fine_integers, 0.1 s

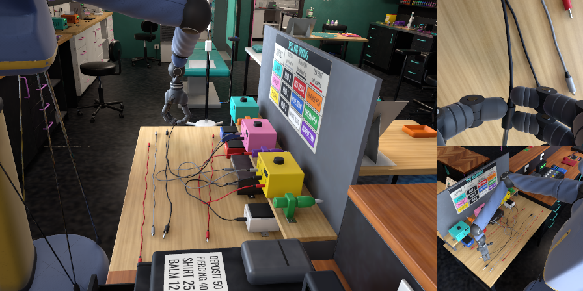R 652 51 873, -1 3 -100, -79 61 3, 3, tips 0 -15 159, 15 9 160, -15 13 161. Base. Camera 304 -1469 1501, 32 85 -43, 94 -33 5
65187,5140,87299,-13804,28125,502,347,0,-1489,15886,1517,940,16008,-1517,1277,16057,0,0,0

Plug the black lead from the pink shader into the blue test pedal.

66148,4670,88279,-11265,29121,369,0,0,-489,15286,1517,240,15608,-1517,277,15557,0,-5,-4
